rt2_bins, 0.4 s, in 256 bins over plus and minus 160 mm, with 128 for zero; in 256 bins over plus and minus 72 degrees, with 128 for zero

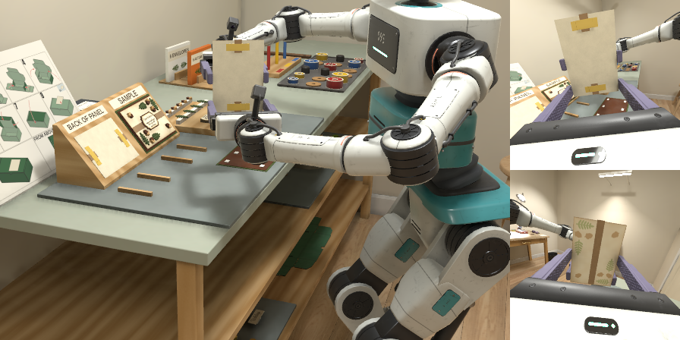R 465 -4 241, 0 100 0, 100 0 0, 110. L 465 12 179, 0 -100 0, -100 0 1, 110. Base. Camera 671 1548 626, -15 -92 -36, -99 15 2

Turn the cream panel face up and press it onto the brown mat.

0 128 128 128 128 128 128 44 128 128 128 127 128 128 4 128 128 128
